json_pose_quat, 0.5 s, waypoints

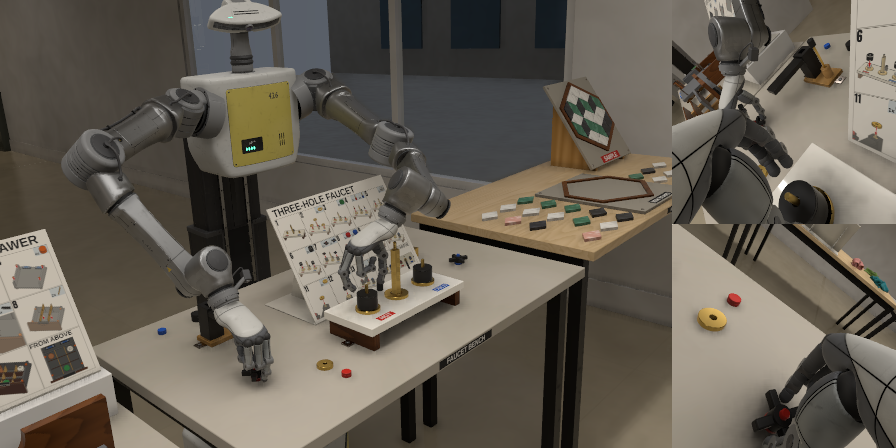R 638 -439 21, 0 0 -100, 100 2 0, 23, tips 14 24 134, 16 78 136, 7 47 80, -11 44 72. L 661 -138 130, 0 0 -100, 31 95 0, 56, tips 13 -15 134, 26 -86 136, 7 -87 135, -11 -43 70. Base. Camera 1692 -1122 717, -72 63 -30, 67 74 -6
{"right": {"position": [0.638, -0.439, 0.021], "rotation": [0.000, 0.701, 0.713, 0.000], "gripper": 0.023, "thumb": [0.014, 0.024, 0.134], "index": [0.016, 0.078, 0.136], "middle": [0.007, 0.047, 0.080], "ring": [-0.011, 0.044, 0.072]}, "left": {"position": [0.661, -0.138, 0.130], "rotation": [0.001, 0.157, 0.988, 0.002], "gripper": 0.056, "thumb": [0.013, -0.015, 0.134], "index": [0.026, -0.086, 0.136], "middle": [0.007, -0.087, 0.135], "ring": [-0.011, -0.043, 0.070]}, "base": [0.000, 0.000, 0.000]}

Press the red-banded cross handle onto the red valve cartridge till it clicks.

{"right": {"position": [0.638, -0.439, 0.022], "index": [0.016, 0.077, 0.136]}, "left": {"position": [0.550, -0.039, 0.161], "rotation": [0.000, 0.074, 0.997, 0.002], "thumb": [0.013, -0.014, 0.134], "index": [0.026, -0.087, 0.136], "ring": [-0.011, -0.043, 0.071]}}
